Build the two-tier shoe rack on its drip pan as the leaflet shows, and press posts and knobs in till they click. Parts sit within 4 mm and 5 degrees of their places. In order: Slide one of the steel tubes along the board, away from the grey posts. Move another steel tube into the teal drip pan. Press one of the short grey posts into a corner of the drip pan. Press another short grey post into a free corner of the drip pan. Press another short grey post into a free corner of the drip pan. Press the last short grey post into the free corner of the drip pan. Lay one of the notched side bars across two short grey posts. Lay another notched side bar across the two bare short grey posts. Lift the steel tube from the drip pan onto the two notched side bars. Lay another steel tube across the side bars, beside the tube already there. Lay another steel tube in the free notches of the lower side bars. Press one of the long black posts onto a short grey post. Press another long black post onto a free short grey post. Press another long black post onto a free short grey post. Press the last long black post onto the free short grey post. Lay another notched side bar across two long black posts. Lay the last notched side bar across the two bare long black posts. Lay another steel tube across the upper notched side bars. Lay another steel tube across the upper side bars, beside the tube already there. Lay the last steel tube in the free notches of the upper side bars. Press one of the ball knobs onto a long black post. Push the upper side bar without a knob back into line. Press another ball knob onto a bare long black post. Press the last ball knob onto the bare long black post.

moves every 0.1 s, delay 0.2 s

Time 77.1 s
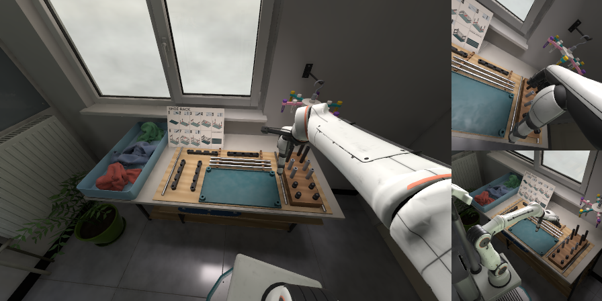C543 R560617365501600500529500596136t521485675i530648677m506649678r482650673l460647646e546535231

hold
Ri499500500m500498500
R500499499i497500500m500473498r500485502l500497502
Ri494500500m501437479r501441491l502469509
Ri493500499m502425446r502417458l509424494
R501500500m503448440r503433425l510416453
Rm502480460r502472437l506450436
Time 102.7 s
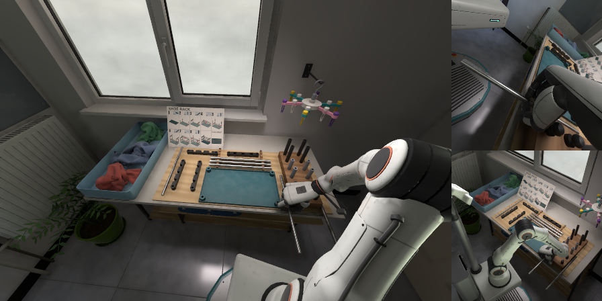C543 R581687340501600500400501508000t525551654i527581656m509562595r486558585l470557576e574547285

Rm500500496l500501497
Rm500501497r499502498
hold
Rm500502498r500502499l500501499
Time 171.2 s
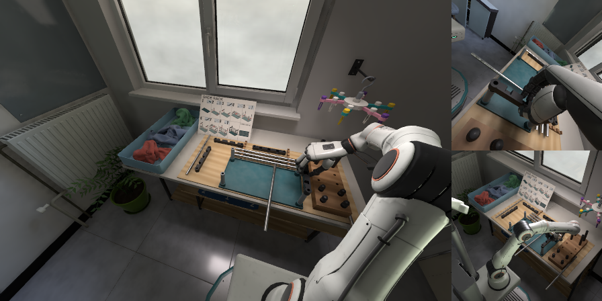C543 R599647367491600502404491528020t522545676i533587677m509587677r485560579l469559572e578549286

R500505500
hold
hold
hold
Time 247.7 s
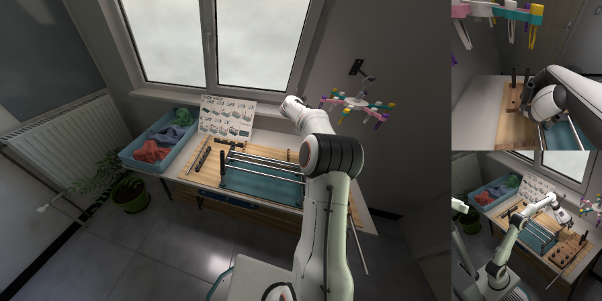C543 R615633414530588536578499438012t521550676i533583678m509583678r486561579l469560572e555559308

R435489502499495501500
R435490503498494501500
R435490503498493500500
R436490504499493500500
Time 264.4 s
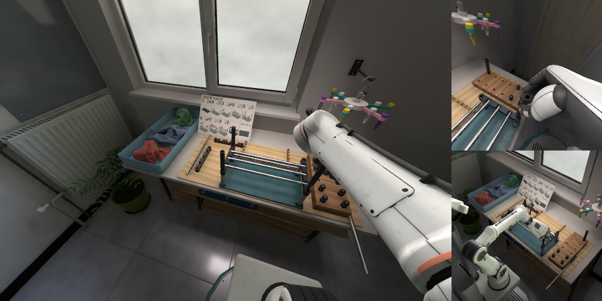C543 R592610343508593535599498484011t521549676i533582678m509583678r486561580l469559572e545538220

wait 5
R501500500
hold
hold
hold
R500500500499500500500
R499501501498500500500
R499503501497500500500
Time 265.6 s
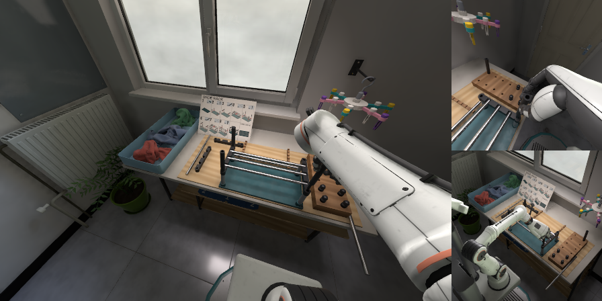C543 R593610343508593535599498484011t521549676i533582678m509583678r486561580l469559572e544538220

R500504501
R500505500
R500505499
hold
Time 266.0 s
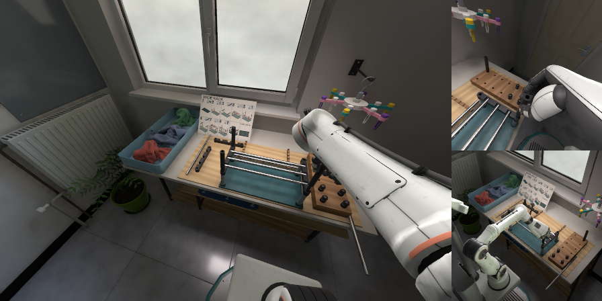C543 R592612344508594532599497484011t521549676i533582678m509583678r486561580l469559572e545537222

R501501500i498487495m499485493
hold
hold
hold
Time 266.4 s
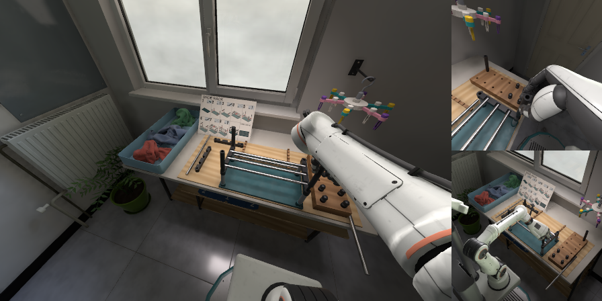C543 R592613344508594532599497484011t521549676i534582678m509583678r486561580l469559572e545537222

R500503500
R500507500
R500509499
R500509499
R500509500
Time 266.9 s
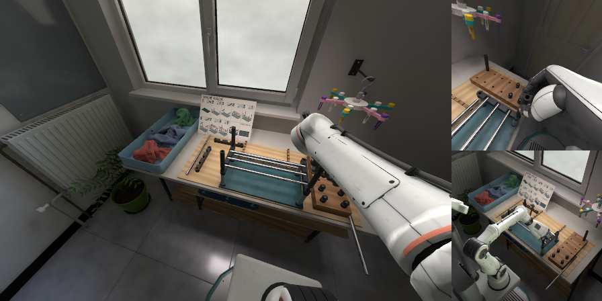C543 R592615344508594532599497484011t521549676i534581678m509583678r486561580l469559572e545537223

R500508500
R501504499
R501501499
hold
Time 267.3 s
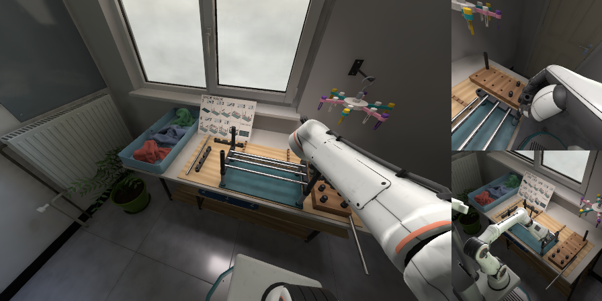C543 R592619344508594532599497484011t521549676i534581678m509583678r486561580l469559572e545537224

hold
R500499500
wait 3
R500505500t503527490i497487495m499484492
R500510500t503528490
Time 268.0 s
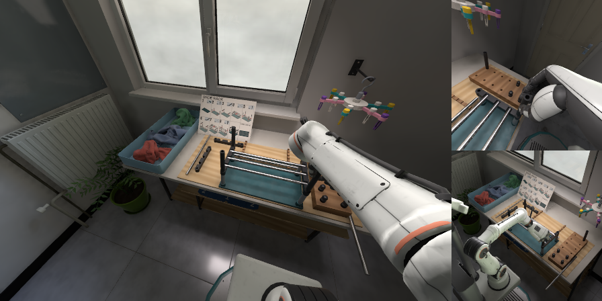C543 R592619344508594532599497484011t521549676i534581678m509583678r486561580l469559572e545537224

R500512500
R501511499
R500513499
R500516499499500500500
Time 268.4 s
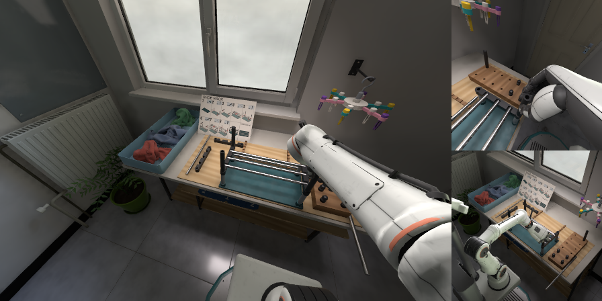C543 R592622344508594532599497485011t522549676i534581678m509582678r486561580l469559572e545536225

R500516499t502529489m499486494
hold
R500510500
R500505500
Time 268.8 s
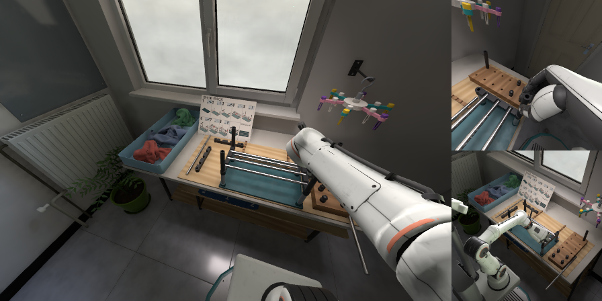C543 R593623344509594533599496485011t522550676i534582678m509583678r486561580l469559572e545536225

R500501500
R500498500
R501497500
Rt503526491i497487496m499486494
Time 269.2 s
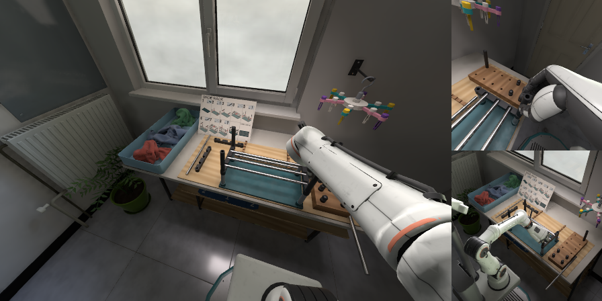C543 R592622344508594532599496485011t522550676i534582678m509583678r486561580l469559572e545536225

Rt503527490i497487495m499486493
Rt503529489i497486495m499485493
hold
R500498500
Rt503522493i498490497m500489495
R500499500t501507498i499496499m500496498
Rt500499500i500501500m500501500
Rt500499500
R500500500t500499500i500502500m500502500
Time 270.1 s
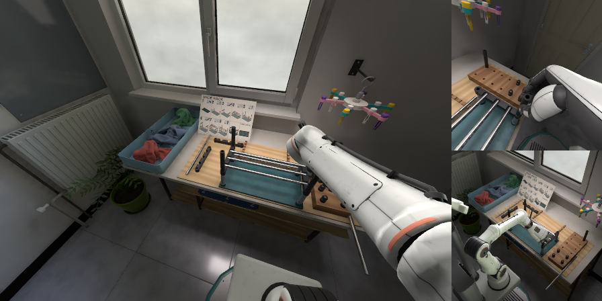C543 R592622344508594532599496485013t521548676i534582678m509583678r486561580l469559572e545536225

Rt500498500i500502500m500502500
Rt500495500i500506500m500507500r500499502l500499502
R500499500t500491500i500509500m500511499r500500505l500500504
R500495500t500494500m500508499r500498505l500499505
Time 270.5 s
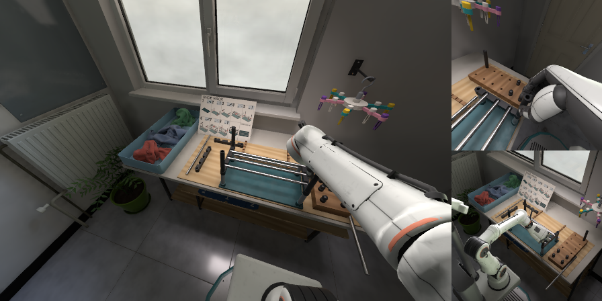C543 R592622344508594532599497485020t521545676i534586678m509588679r486561580l469559573e545536225

R500483500m500503500r500495506l501497508
R500470499i499501500m500499500r500497506
R501461500500499500500r500500503l501498504
R504460502500498501500r500500503l501500502
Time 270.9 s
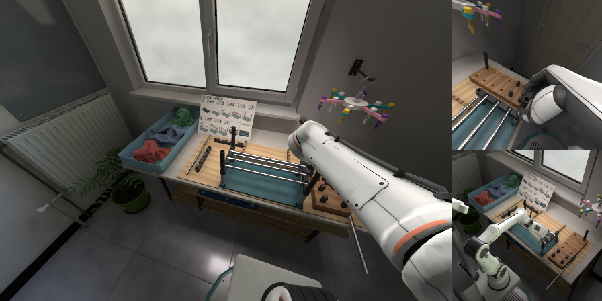C543 R592615344508594532599497484034t521539676i534594678m509595678r486556588l469556581e545537223

R512471507501496501500r500500503l501500502
R520488511502493501500
R529508517503490501500r500500503
R536522521505487501500
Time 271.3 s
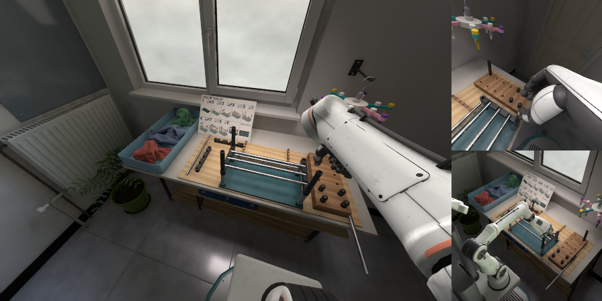C543 R596603347505594533600498491034t521539676i533594678m509594678r486557592l470556584e543537222

R542531524505485501500
R544533524506484501500
R538528521506487501500
R530522515505491500500
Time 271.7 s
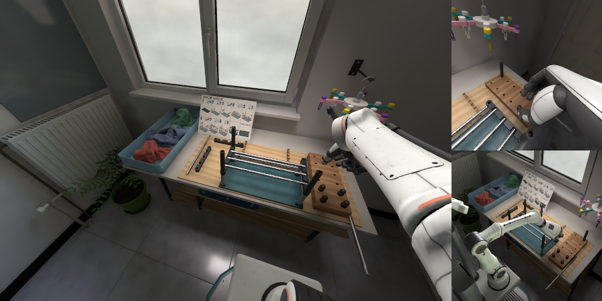C543 R612615357493593537599502514034t521539676i533594678m509594678r486557594l470556584e540535234

R525518512504492500500
R524518512504492500500
R525519513504492500500
R525519513504492500500
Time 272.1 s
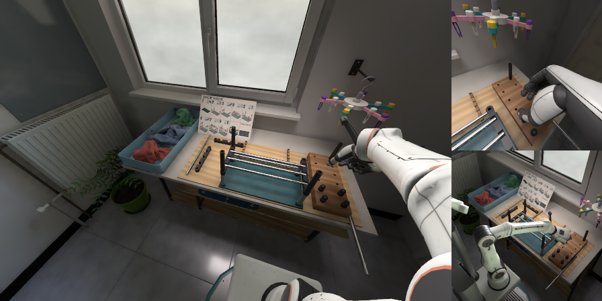C543 R623624364485590540596504529034t521539676i533594678m509594678r486557594l470556584e546534245

R524519512503492500500
R524518512503493500500
R524519512504493500500
R524519512504492501500
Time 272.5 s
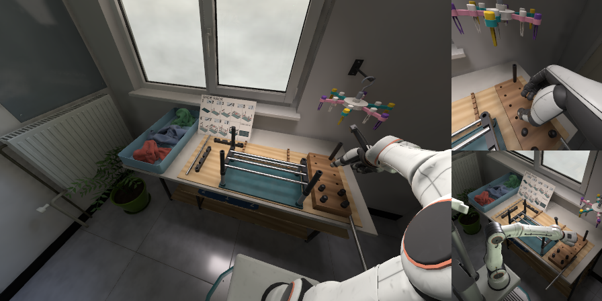C543 R633632370478589540591504542034t521539676i533594678m509594678r486557594l470556584e556535256

R524519513503492501500
R524520514503492501500
R527523516504490501500
R534528520505488501500
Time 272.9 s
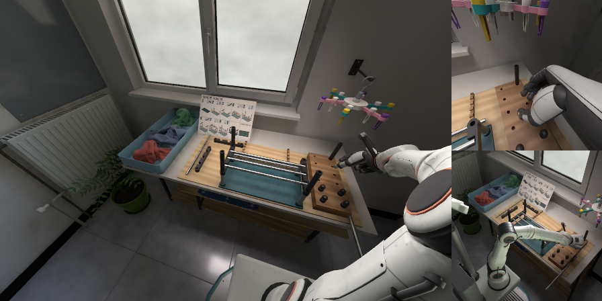C543 R643640376471587540584504554034t521539676i533594678m509594678r486557594l470556584e569539267

R537530522505487502500
R536530523505487502500
R533527523505488501500
R530523528504491501500
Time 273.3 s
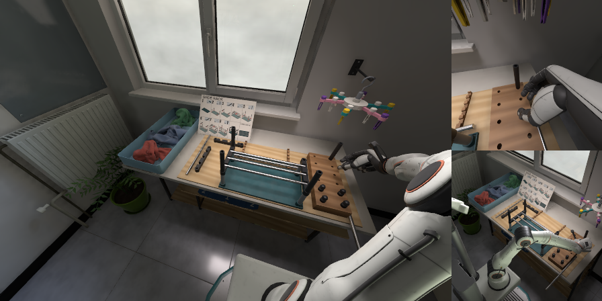C543 R657652386460584537571503570034t521539676i533594678m509594678r486557594l470556584e590552280

R527517536503494501500
R520510538503496500500
R512504533
R505500522
